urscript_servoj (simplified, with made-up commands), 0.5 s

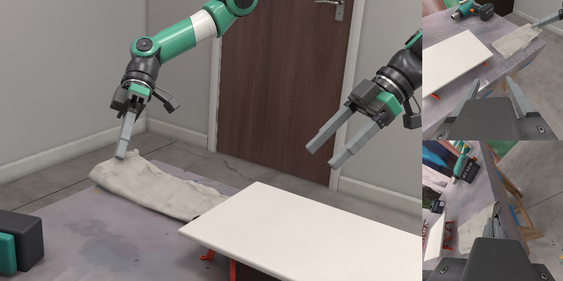R joints 26 5 62 59 -49 -26, 409 -227 937, 70 37 -61, -26 -66 -71, 2. L joints 8 -25 111 36 -53 -54, 281 122 999, 61 -39 -69, -54 -84 0, 60. Torso joints 509. Base. Camera 1075 455 1339, -76 -54 -36, -59 80 4
right: servoj([0.4595, 0.0943, 1.0812, 1.0372, -0.8471, -0.4515])
right: rq_move(247)
left: servoj([0.1344, -0.4406, 1.9370, 0.6321, -0.9206, -0.9429])
left: rq_move(64)
set_torso([0.509])
set_base([0.000, 0.000, 0.0000])

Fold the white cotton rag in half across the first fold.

right: servoj([0.2413, -0.0546, 1.4838, 0.6272, -0.7812, -0.0441])
right: rq_move(255)
left: servoj([0.1346, -0.4398, 1.9365, 0.6327, -0.9214, -0.9427])
